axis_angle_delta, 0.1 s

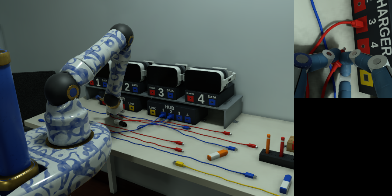R 589 276 31, 65 54 -54, 76 -49 43, 1, tips 0 -11 145, 2 1 141, -9 9 146. Base. Camera -520 -771 612, 75 57 -33, 58 -81 -6

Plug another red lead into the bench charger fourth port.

position: 0.4 0.2 0.1; rotation: 0.04 -0.03 -1.00 10.0; gripper: 0.0; thumb: 0.0 1.3 -0.7; index: -0.8 -0.4 -0.5; middle: 1.5 -1.3 -1.1
base: 0.0 0.0 0.0
